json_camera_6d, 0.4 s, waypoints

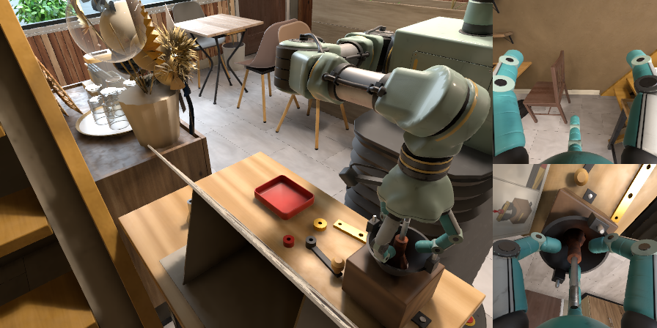R 241 128 517, 7 82 57, 80 -39 46, 41, tips 0 -29 133, 25 14 133, -24 14 132. L 446 63 136, -73 48 -48, -66 -69 31, 142, tips 0 82 147, 71 -41 147, -71 -41 147. Base. Camera 540, -7 -82 -57
{"right": {"position": [0.241, 0.128, 0.517], "rotation": [-0.596, -0.423, 0.683, 0.800, -0.387, 0.458], "gripper": 0.041, "thumb": [0.000, -0.029, 0.133], "index": [0.025, 0.014, 0.133], "middle": [-0.024, 0.014, 0.132]}, "left": {"position": [0.446, 0.063, 0.136], "rotation": [0.186, -0.541, -0.820, -0.656, -0.690, 0.306], "gripper": 0.142, "thumb": [0.000, 0.082, 0.147], "index": [0.071, -0.041, 0.147], "middle": [-0.071, -0.041, 0.147]}, "base": [0.000, 0.000, 0.000]}

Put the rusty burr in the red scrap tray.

{"right": {"position": [0.241, 0.128, 0.517], "rotation": [-0.597, -0.422, 0.682, 0.799, -0.386, 0.461], "gripper": 0.028, "thumb": [0.000, -0.022, 0.132], "index": [0.018, 0.010, 0.133], "middle": [-0.018, 0.011, 0.132]}, "left": {"position": [0.446, 0.063, 0.136], "rotation": [0.185, -0.542, -0.820, -0.656, -0.689, 0.307], "gripper": 0.142, "thumb": [0.000, 0.082, 0.147], "index": [0.071, -0.041, 0.147], "middle": [-0.071, -0.041, 0.147]}, "base": [0.000, 0.000, 0.000]}
